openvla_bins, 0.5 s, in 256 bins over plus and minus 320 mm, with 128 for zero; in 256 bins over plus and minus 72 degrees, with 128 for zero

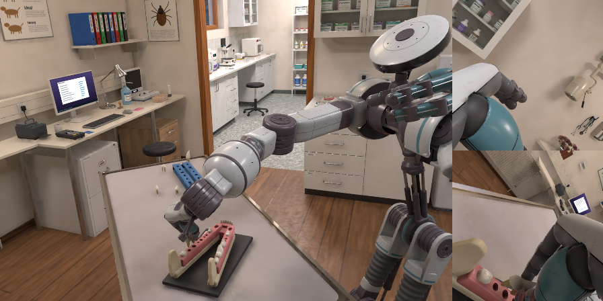R -111 255 1168, 24 67 70, -80 -27 54, 3, tips 22 41 153, 24 72 155, 9 56 79. L 256 -77 605, -96 21 19, 16 -17 97, 119, tips 21 14 152, 30 -130 154, 6 -130 154. Base. Camera 740, -5 -94 -33

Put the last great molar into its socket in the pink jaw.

128 130 128 128 125 127 1 128 128 128 128 128 128 128 128 128 128 128 128 128 128 128 255 128 128 128 128 128 128 128 128 128 128 128 128
